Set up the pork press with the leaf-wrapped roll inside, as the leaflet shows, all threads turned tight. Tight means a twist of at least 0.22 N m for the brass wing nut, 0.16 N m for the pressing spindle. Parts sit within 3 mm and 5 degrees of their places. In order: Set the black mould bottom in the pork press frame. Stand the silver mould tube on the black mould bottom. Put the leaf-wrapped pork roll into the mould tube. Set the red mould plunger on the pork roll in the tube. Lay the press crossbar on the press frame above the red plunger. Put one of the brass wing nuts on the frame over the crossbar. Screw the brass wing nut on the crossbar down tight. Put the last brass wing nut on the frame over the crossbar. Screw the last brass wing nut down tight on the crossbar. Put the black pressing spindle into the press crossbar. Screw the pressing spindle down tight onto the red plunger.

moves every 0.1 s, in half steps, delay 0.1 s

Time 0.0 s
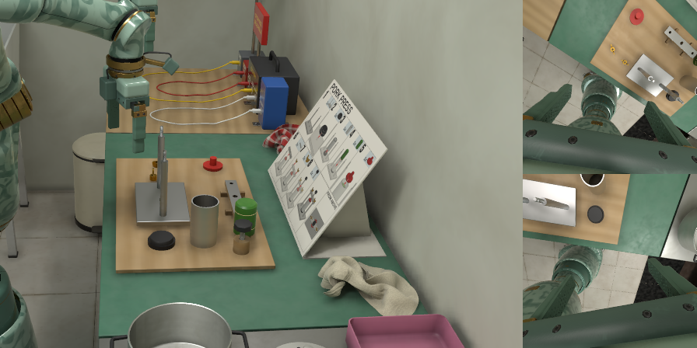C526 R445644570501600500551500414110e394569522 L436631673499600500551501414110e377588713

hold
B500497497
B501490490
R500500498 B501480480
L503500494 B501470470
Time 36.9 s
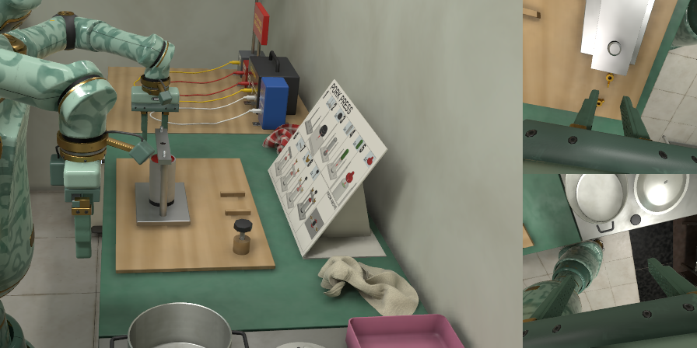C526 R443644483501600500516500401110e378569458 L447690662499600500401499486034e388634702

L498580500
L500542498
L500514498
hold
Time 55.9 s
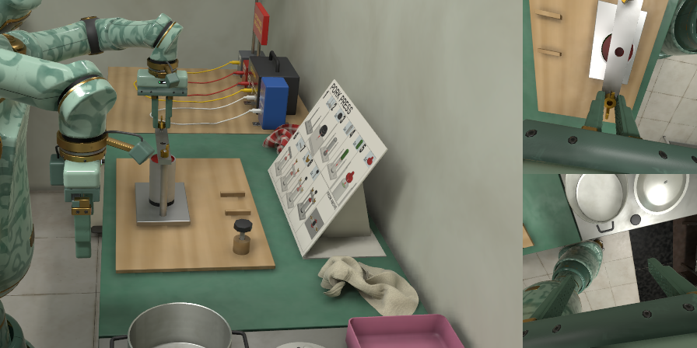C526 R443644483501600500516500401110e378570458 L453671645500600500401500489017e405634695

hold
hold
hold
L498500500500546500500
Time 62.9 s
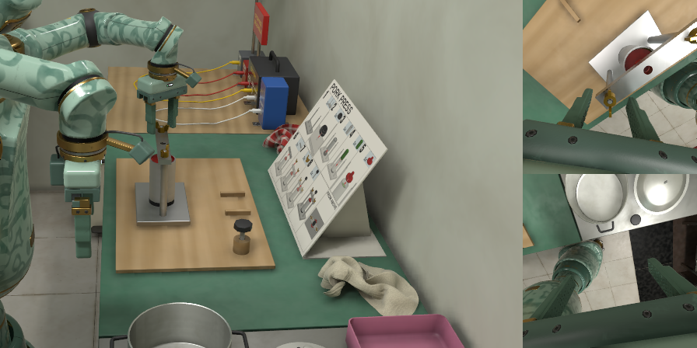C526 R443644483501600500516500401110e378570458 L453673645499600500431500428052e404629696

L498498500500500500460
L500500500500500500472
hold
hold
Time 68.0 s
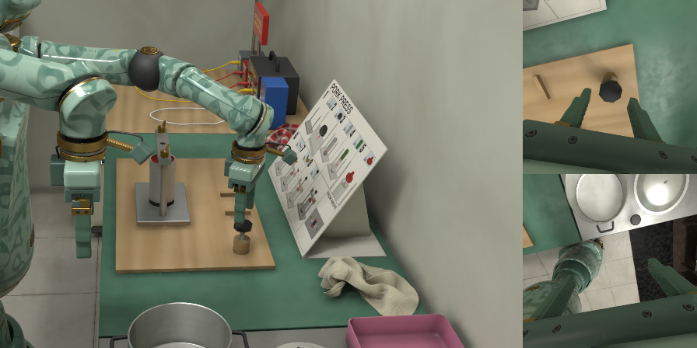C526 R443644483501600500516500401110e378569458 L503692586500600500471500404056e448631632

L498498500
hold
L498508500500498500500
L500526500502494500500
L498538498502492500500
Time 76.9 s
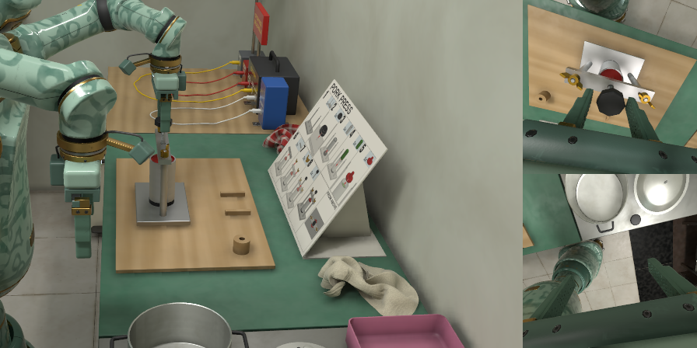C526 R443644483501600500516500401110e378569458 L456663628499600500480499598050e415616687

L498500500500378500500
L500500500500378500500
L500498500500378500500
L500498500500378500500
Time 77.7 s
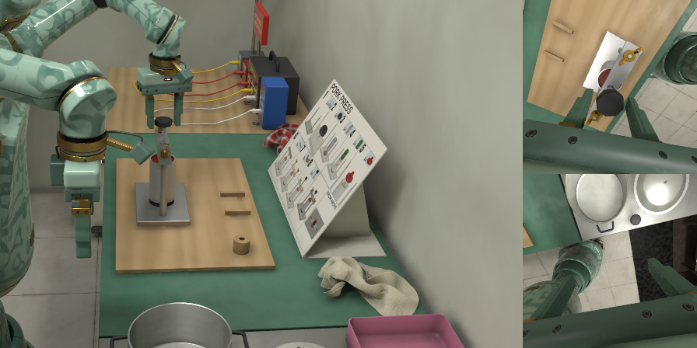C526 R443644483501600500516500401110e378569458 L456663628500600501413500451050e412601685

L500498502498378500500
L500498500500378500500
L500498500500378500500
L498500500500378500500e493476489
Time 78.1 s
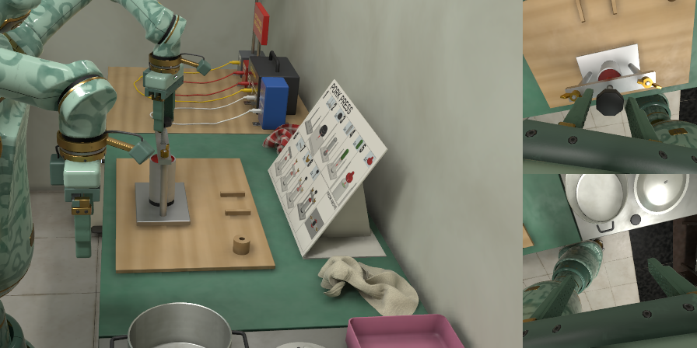C526 R443644483501600500516500401110e378569458 L456663629499600501483500401050e410594682

L498500500498378500500e496494498
L498500500498378500500e498500502
L498498500500378500500e500504504
L498498500500378500500
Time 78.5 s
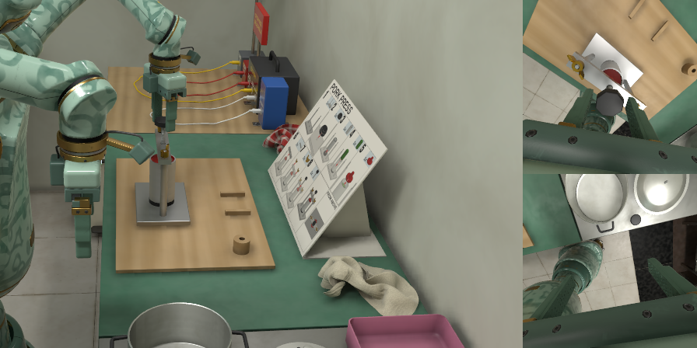C526 R443644483501600500516500401110e378569458 L456663629499600500556500417050e409591681

L498500500500378500500
L500498500500376500500
L500498498500386498479e485446463
L500498500500426498500
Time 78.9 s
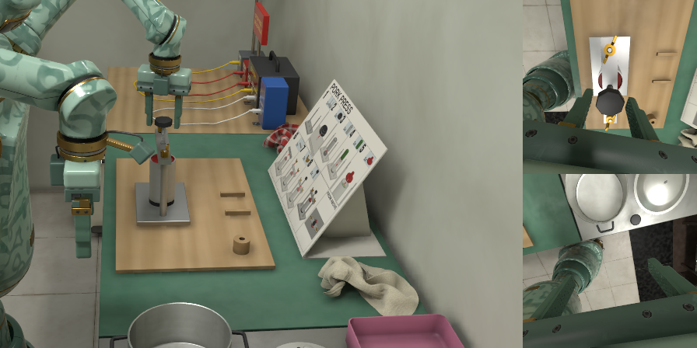C526 R443644483501600500516500401110e378569458 L456663629499600500600501492050e408585677

hold
hold
L498498500500510500500
L498500500500550500500e506526523
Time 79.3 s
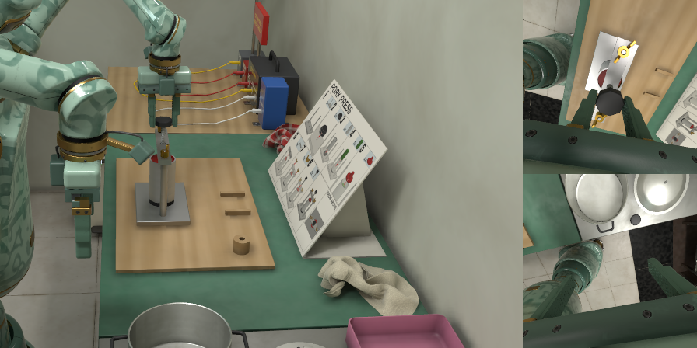C526 R443644483501600500516500401110e378569458 L456663629499600500597500524038e406581674

L498500500500594500500
L498500500500618500500e513556537
L500500500500622500500
L500500500500622502500
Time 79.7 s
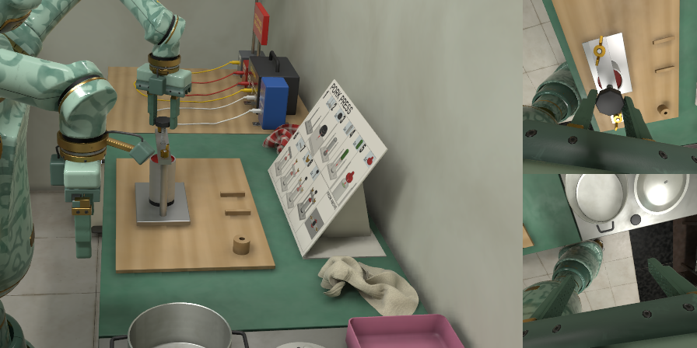C526 R443645483500600500516500401110e378569458 L456663629500600501591500459038e408588679

L500500500500622500500
L500500500500622500500
L500500500502622500500
L500500500502622500500
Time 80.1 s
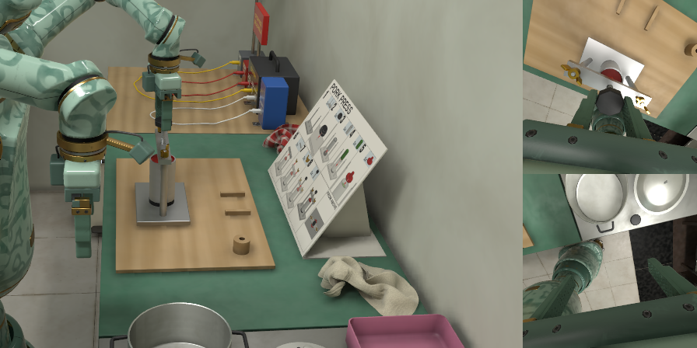C526 R443644483501600500516500401110e378570458 L456663629500600500536500407038e410598684

L502500500502622500500
L502500500502622500500
L502500500502622500500
L502500498500624498500e508526505
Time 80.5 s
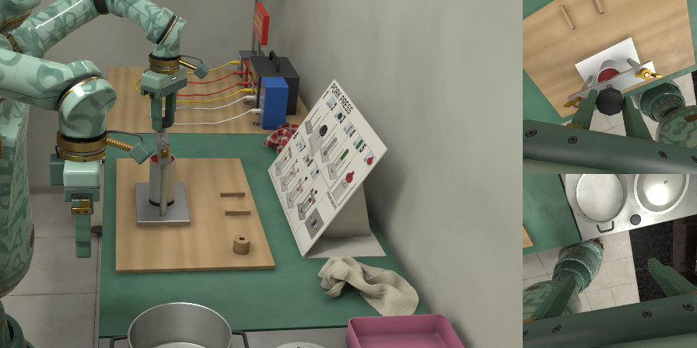C526 R443644483501600500516500401110e378570458 L456663629499600500442499419038e412605686

L502500498500622498500
L500500498500622498500
L500500498500622498500
L500500498500624498500
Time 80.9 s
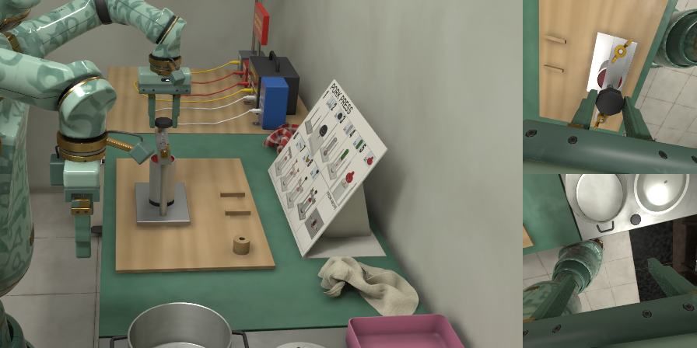C526 R443645483500600500516500401110e378569458 L456663629499600500400499493038e414611687

L500500498500624498500
L500500496500622500500
L498500496500622500500
L498500498500622500500
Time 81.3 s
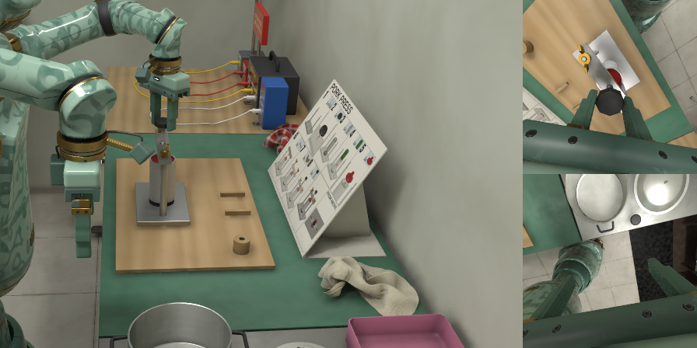C526 R443644483501600500516500401110e378569458 L456663629499600501424499565038e416619688

L498500498500624500500
L498500498500624500500
L498500498500622500500
L498500498500622500500
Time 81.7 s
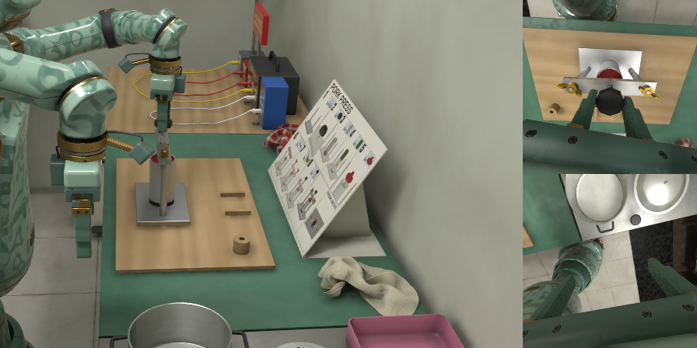C526 R443644483501600500516500401110e378569458 L456664629500600501514499599038e418626687

L498500500500622500500e502516500
L498500500500622500500e500498500
L498500500500622500500
L498500500500624500500e504520496
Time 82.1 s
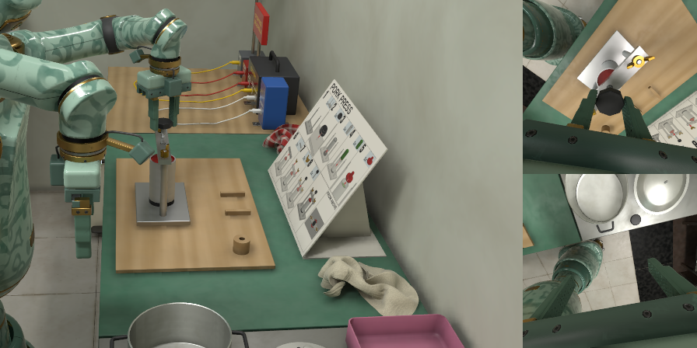C526 R443645483501600500516500401110e378569458 L456664629500600500579500562038e419630687

L498500500500616500500
L498500500500574500500
hold
L498500500500504500500
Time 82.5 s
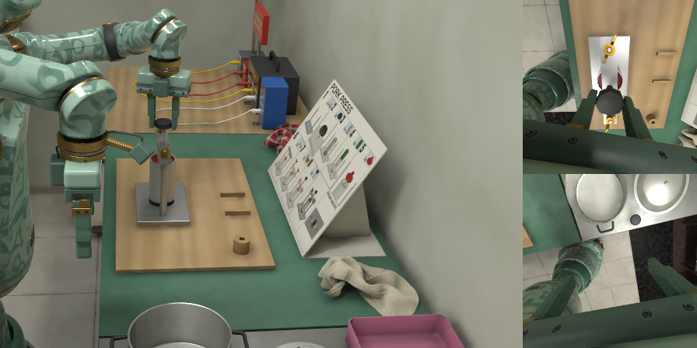C526 R443644483501600500516500401110e378569458 L456664629500600500599500489038e420634686

hold
L498500502500500500512
hold
L500500500
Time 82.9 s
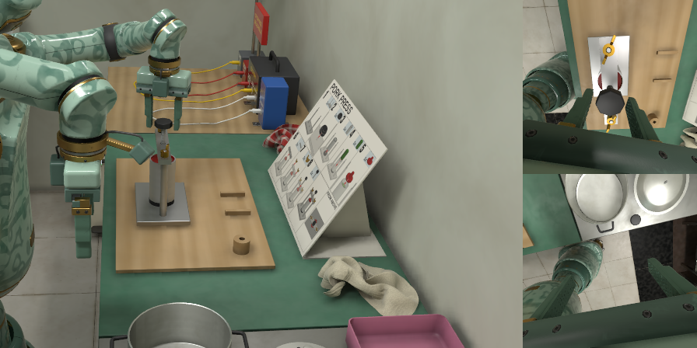C526 R443644483501600500516500401110e378569458 L456664629500600500599500489050e420634686

hold
L500500500500492500500
L498498500500450500500
L498498500500406500500
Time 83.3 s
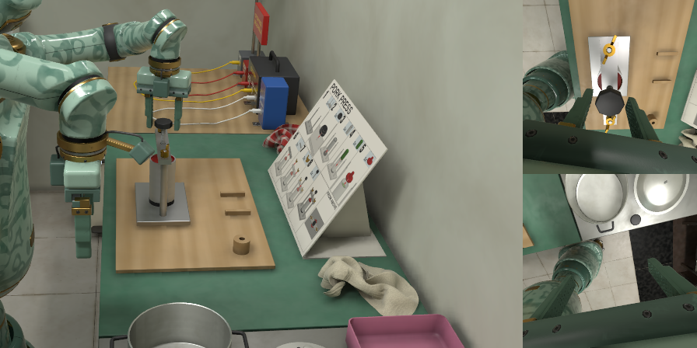C526 R443644483500600500516500401110e378569458 L456664629500600500600500495050e420634686

L498498500500382500500
L500498500500378500500
L500498500500378498500
L500498500498378498500
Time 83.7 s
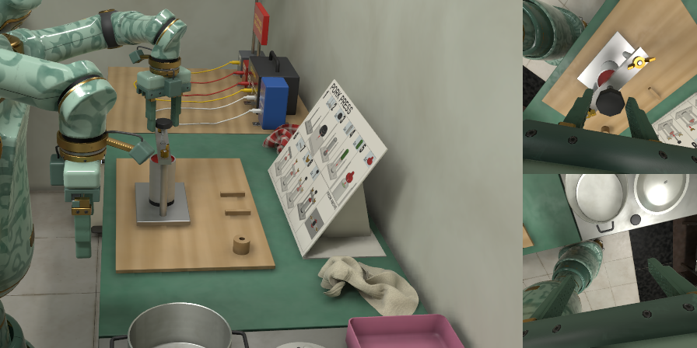C526 R443644483501600500516500401110e378569458 L456664629499600501578500562050e418626687

L498500498498378500500
L500498498498378500500
L500498500500380500500
L500498500500380500500
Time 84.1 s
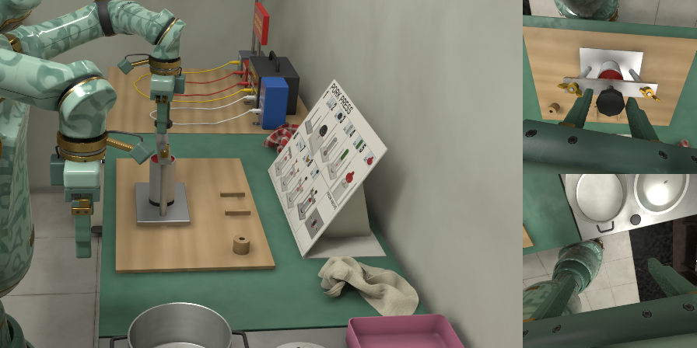C526 R443644483501600500516500401110e378569458 L456664628500600500490500600050e416619688

L498498500500378500500
L500498500500376500500
L500500500500378500500
L500500500500378500500
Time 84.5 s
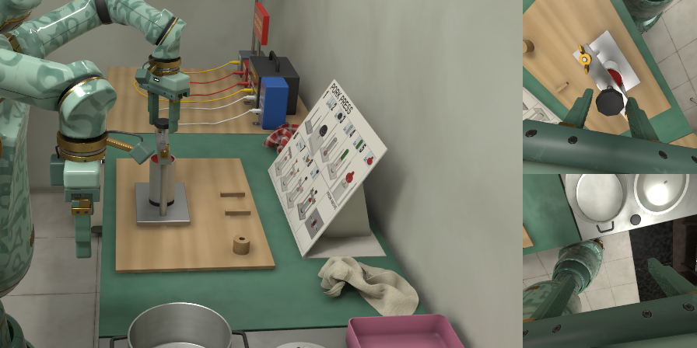C526 R443644483501600500516500401110e378569458 L456664629500600500423499564050e414611687

L500498500500378500500
L500498500500378500500
L498498500500378500500
L498498500500378500500
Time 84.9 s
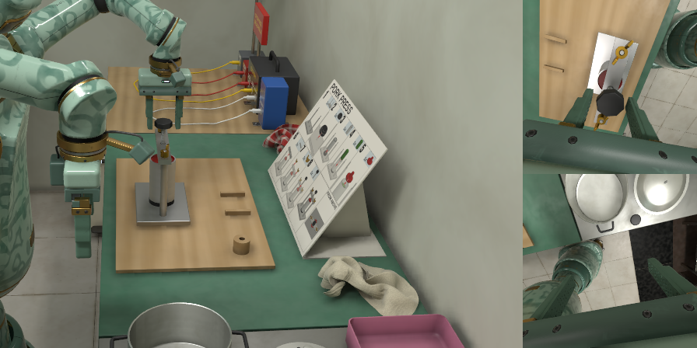C526 R443644483501600500516500401110e378569458 L456664629499600501402499482050e412604686

L498498500498378498500
L500498502498378498500
L500498502500378500500
L498500500500378502500
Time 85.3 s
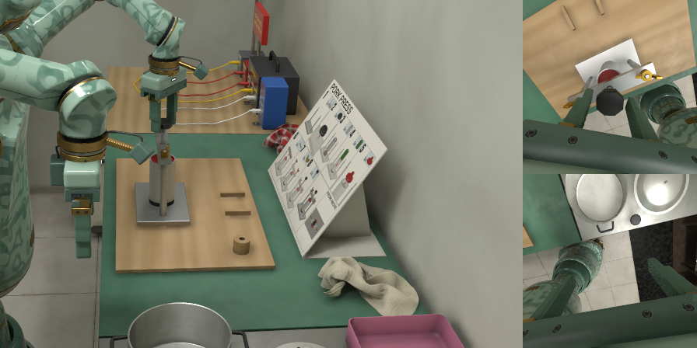C526 R443644483501600500516500401110e378569458 L456664629500600500462500407050e410597684

L498500500498378500500e493476489
L498498500498378500500e496490496
L498498502500378500500e498498500
L500500500500378500500e498492496
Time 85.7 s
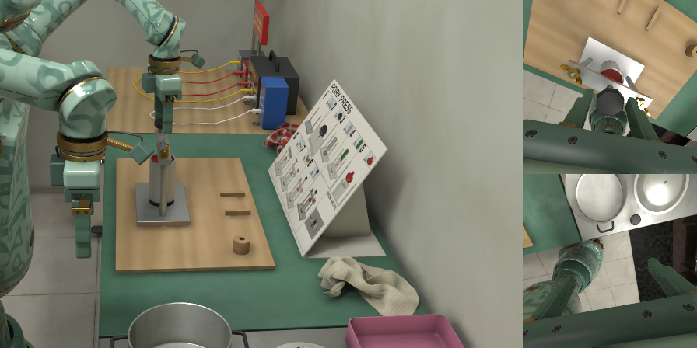C526 R443644483501600500516500401110e378569458 L456664629499600500547500412050e409592681

L500500498500378500500
L498498498500378500500
L498498500500378500500
L498498500500386498479
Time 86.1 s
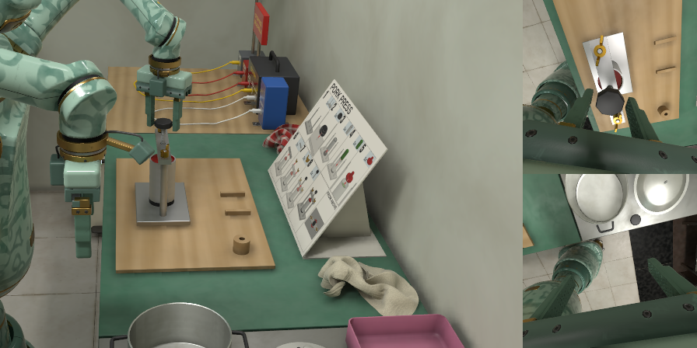C526 R443644483501600500516500401110e378569458 L456664629499600500598501481050e408587678

L500498500500428498500
L498498500500472500500e495484488
hold
L498498500500508500500
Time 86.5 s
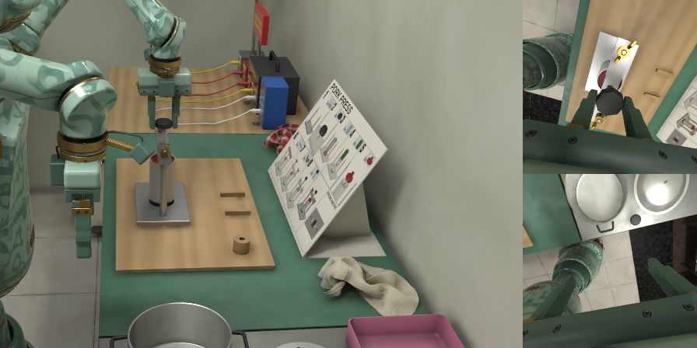C526 R443645483500600500516500401110e378569458 L456664629499600501597500524038e407581674

L498500500500550500500e508532527
L498500500500594500500
L498500500500618500500
L498500500500622500500
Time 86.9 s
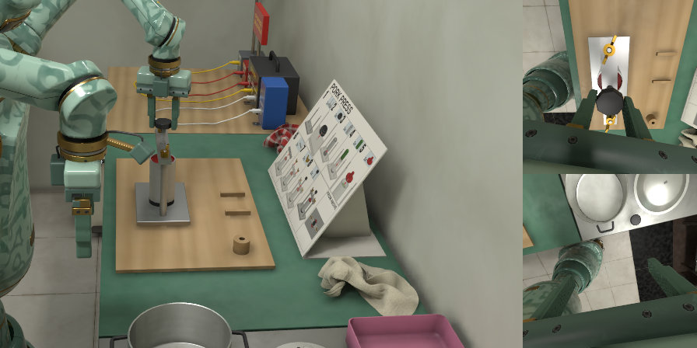C526 R443644483501600500516500401110e378569458 L456664629500600501600500491038e408585677

L500500500500624502500
L500500500500624502500
L500500500500622500500
L500500500500622500500
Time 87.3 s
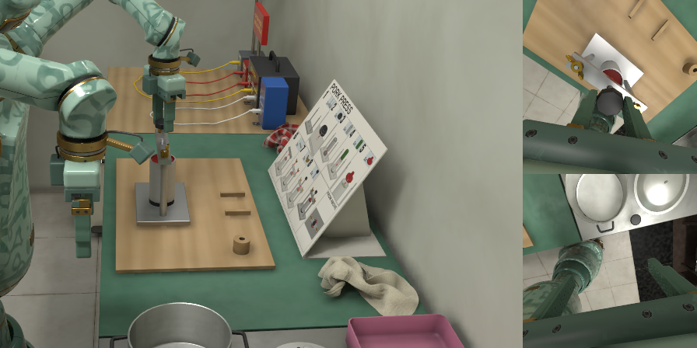C526 R443644483501600500516500401110e378569458 L456664629500600500546500411038e410595683

L500500500502622500500
L500500500502622500500
L500500500502622500500
L500500500502622500500
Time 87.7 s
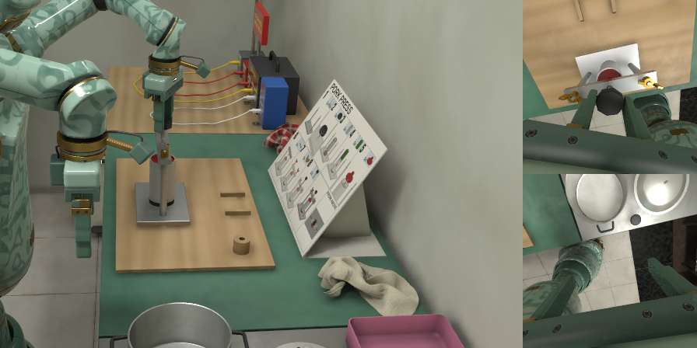C526 R443644483501600500516500401110e378569458 L456664629499600500461500408038e412603686

L500500500502622498500
L500500498500622498500
L500500498500622498500
L500500498500624498500
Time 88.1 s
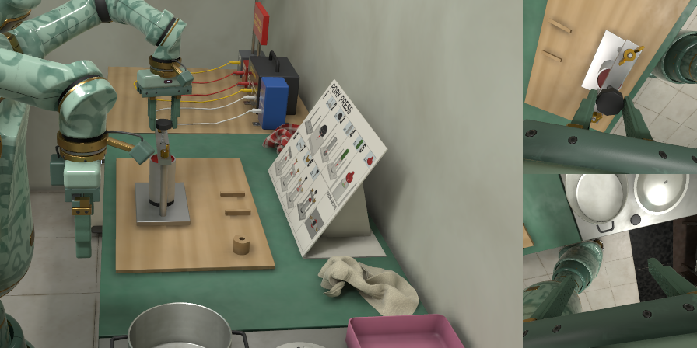C526 R443644483501600500516500401110e378569458 L456664629499600500408499461038e414610687

L500500498500624498500
L500500498500622498500
L500500498500622498500
L498500498500622500500
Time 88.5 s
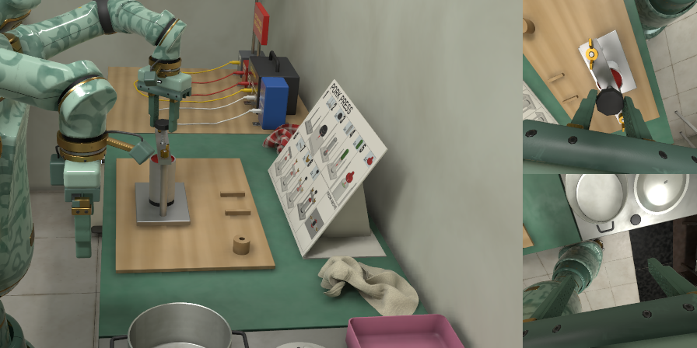C526 R443644483501600500516500401110e378569458 L456664629499600501412499547038e416618688

L498500498500622500500
L498500498500622500500
L498500498500624500500
L498502498500624500500
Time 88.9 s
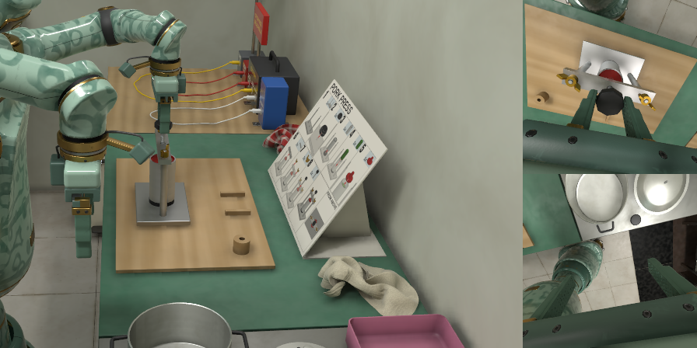C526 R443644483500600500516500401110e378569458 L456665629500600501491499600038e417625687

L498502500500622500500
L498502500500622500500e504518496
L498502500500622500500e500502500
L498500500500622500500e500500500
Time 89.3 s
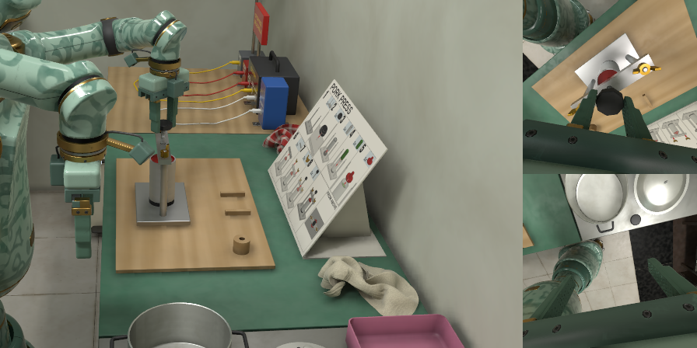C526 R443645483500600500516500401110e378569458 L456665629500600500564500577038e419631687

L498502500500622500500
L498502500500616500500
L498500500500574500500
L498500500500528500500
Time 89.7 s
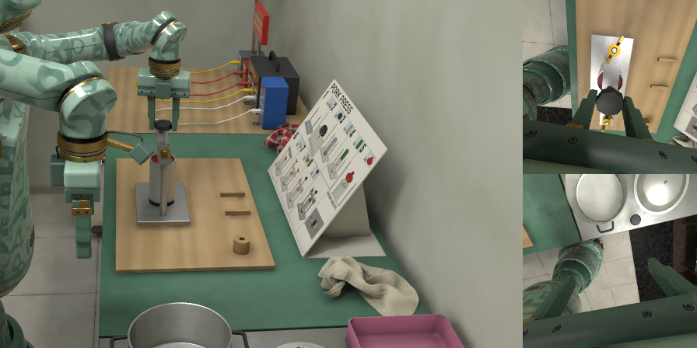C526 R443644483500600500516500401110e378569458 L456665629500600500600500494038e419634686

hold
L498500502500500500500
hold
L498500502500500500512
hold
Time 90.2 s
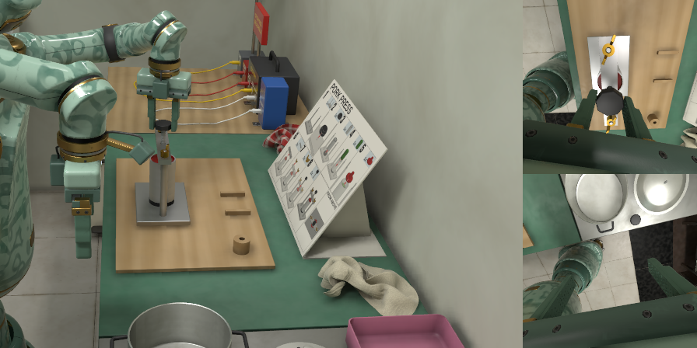C526 R443645483501600500516500401110e378569458 L456665629500600500599500489041e419635686

L500500500
hold
L500498498500492500500
L498498500500454500500
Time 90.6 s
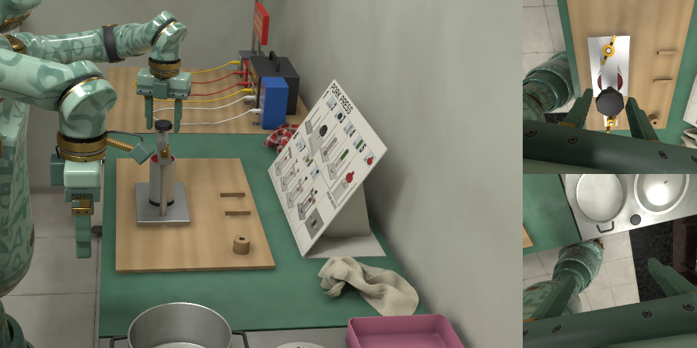C526 R443644483501600500516500401110e378569458 L456665629500600500599500489050e419635686

L498498500500412500500
L498500500500390500500
L500498500500386500500
L500498500500386500500
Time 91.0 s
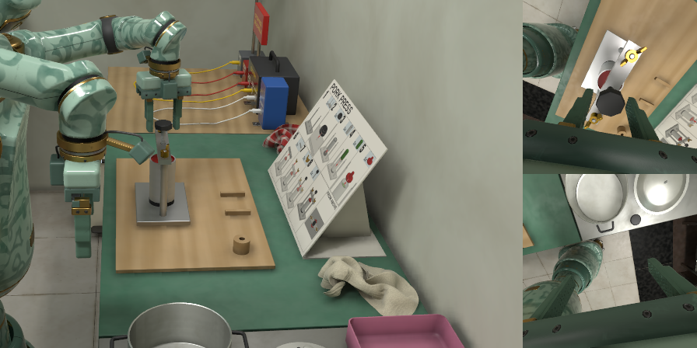C526 R443644483501600500516500401110e378569458 L456665629500600500592500540050e418630687

L500498500500384500500
L500500500500386498500
L498498498500386498500
L498498498500386500500
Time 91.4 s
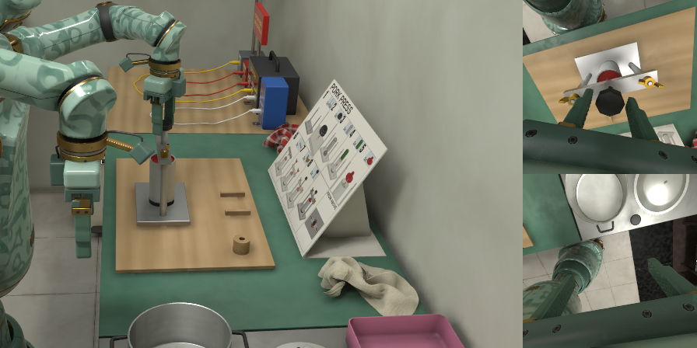C526 R443644483501600500516500401110e378569458 L456665629500600501522499597050e417622688

L500498500498386500500
L500500500498386500500
L500498500500386500500
L500498500500386500500
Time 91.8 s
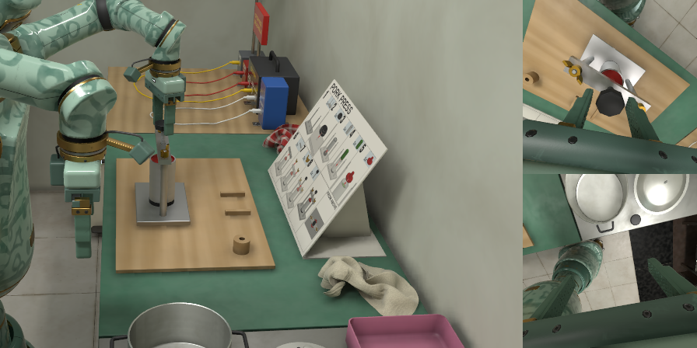C526 R443644483501600500516500401110e378569458 L456665628500600500452500588050e415615688

L500498500500386500500
L500498500500386500500
L500498500500386500500
L500498500500386500500
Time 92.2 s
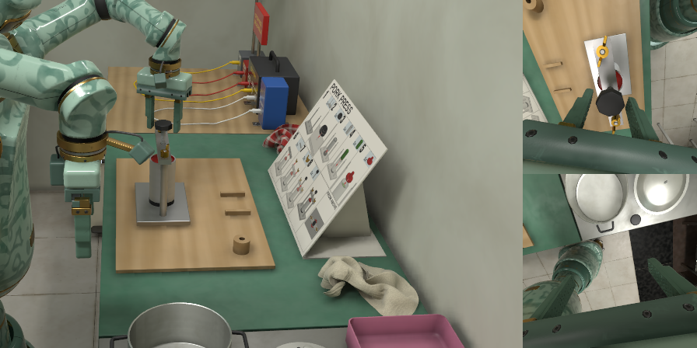C526 R443644483501600500516500401110e378569458 L456665629499600500401499514050e413609687

L498500500500386500500
L498500502500386500500
L498498502500386500500
L500498500500386500500
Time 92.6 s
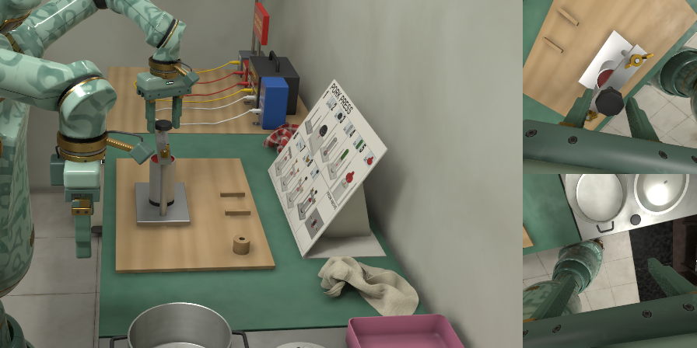C526 R443644483501600500516500401110e378569458 L456665629499600500423500437050e412602685

L500498500500386500500
L500500500498386498500e490458481
L498498500498386498500
L498498500500384500500e495480491
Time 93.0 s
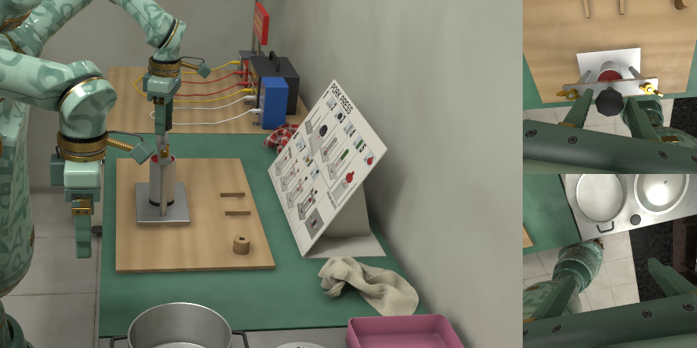C526 R443644483500600500516500401110e378569458 L456665629500600500484500401050e410594682

L498498500500386500500e500502502
L498500500498386500500e500506504
L498500500498386500500e498496498
L498498500500386500500e498492496
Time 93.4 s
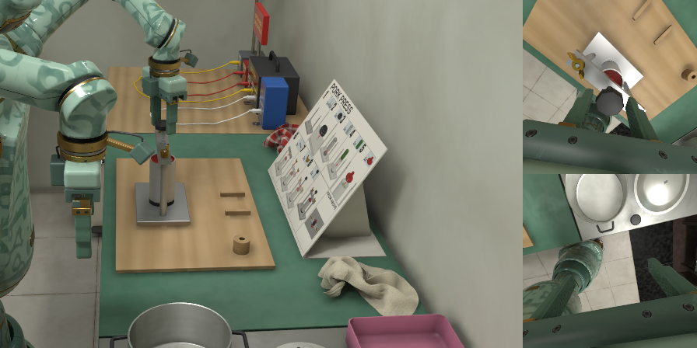C526 R443644483500600500516500401110e378569458 L456665629500600500570500428050e409592681

L498498500500394500479
L500500500500430500500
L498500500500472500500
hold
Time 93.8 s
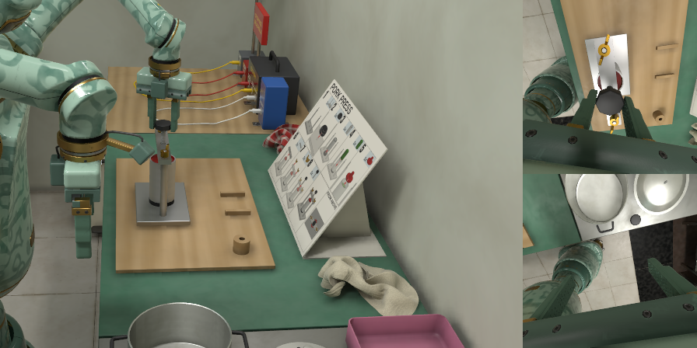C526 R443644483501600500516500401110e378569458 L456665629499600500598501480038e409589679

L498500500500508500500
L498500500500550500500
L498500502500594500500
L500500502500618500500
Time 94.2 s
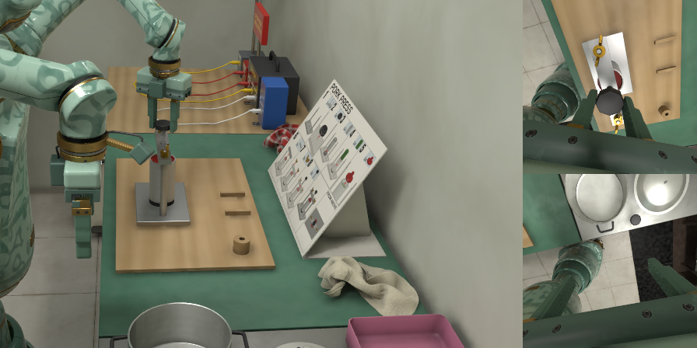C526 R443644483500600500516500401110e378569458 L456665629499600500592501460038e409590680

L500500500500622500500
L500500500500622500500
L500500500500622500500
L500500500500622500500
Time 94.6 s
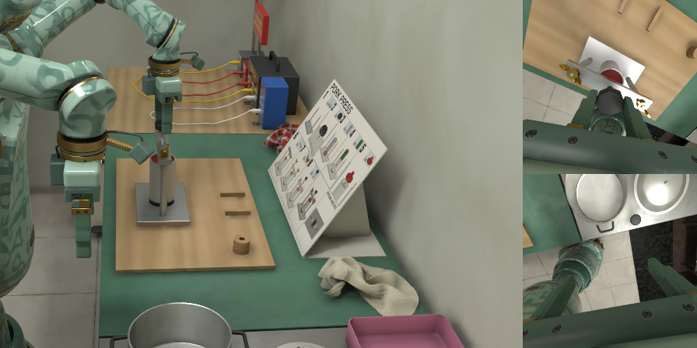C526 R443644483501600500516500401110e378569458 L456665629499600500528500404038e411599684

L500500500500622500500
L500500500500622500500
L500500500500622500500
L500500498500622498500
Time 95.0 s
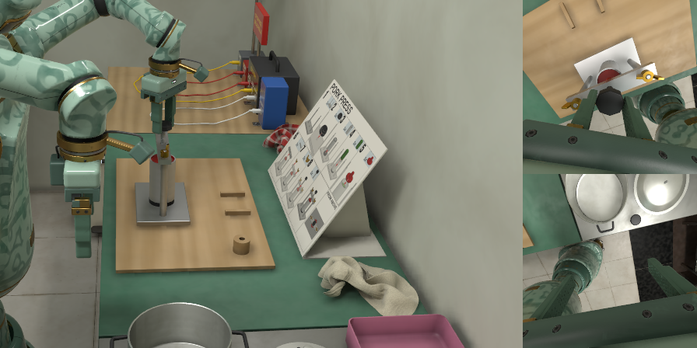C526 R443644483501600500516500401110e378569458 L456665629499600500444500417038e413606687

L500500498500622498500
L500500498500622500500
L500502498500622498500
L500502498500622498500
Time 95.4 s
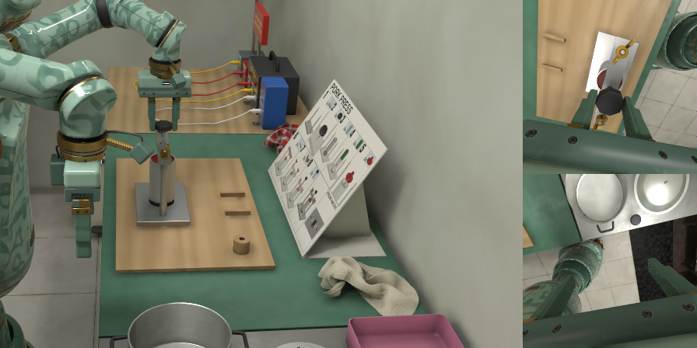C526 R443644483501600500516500401110e378569458 L456665629499600500402499480038e414614688

L500502498500620500500
L498502498500622500500
L498502498500622498500
L498502498500622500500
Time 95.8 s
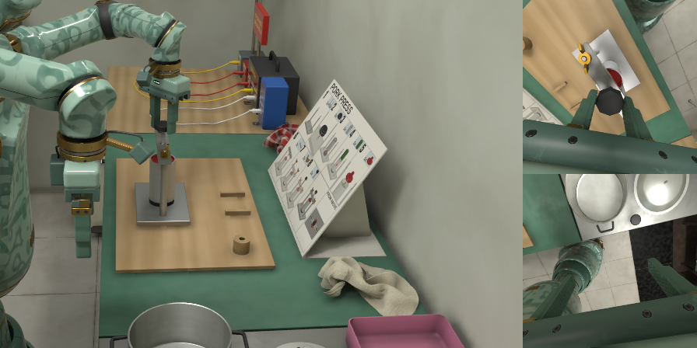C526 R443644483501600500516500401110e378569458 L456665629499600501429499571038e416621688

L498502498500622500500
L498502498500622500500
L498502498500622500500
L498502500500622500500
